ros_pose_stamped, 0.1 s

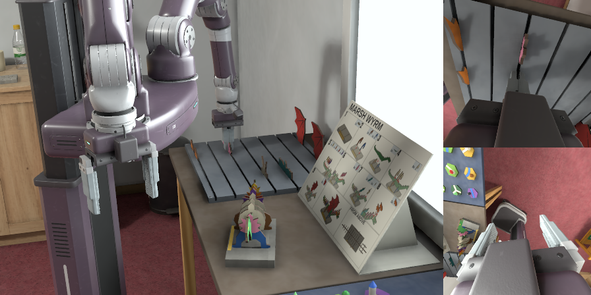R 165 -439 288, 0 0 -100, -71 -71 0, 94. L 120 532 17, 0 0 -100, 91 42 0, 4. Base. Camera 553 -1306 719, -23 91 -35, 97 23 -4
right_pose: {position: {x: 0.1650, y: -0.4386, z: 0.2885}, orientation: {x: 0.924, y: -0.381, z: 0.001, w: 0.000}}
right_gripper: {position: 0.0940}
left_pose: {position: {x: 0.1204, y: 0.5322, z: 0.0173}, orientation: {x: 0.540, y: 0.842, z: -0.002, w: 0.001}}
left_gripper: {position: 0.0044}
base: {forward: 0.0000, left: 0.0000, turn_left: 0.000}

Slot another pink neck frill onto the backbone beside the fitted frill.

right_pose: {position: {x: 0.1651, y: -0.4384, z: 0.2885}, orientation: {x: 0.924, y: -0.381, z: 0.001, w: 0.000}}
left_pose: {position: {x: 0.1204, y: 0.5326, z: 0.0185}, orientation: {x: 0.540, y: 0.842, z: -0.001, w: 0.000}}
left_gripper: {position: 0.0004}
base: {forward: -0.0002, left: -0.0001, turn_left: 0.000}
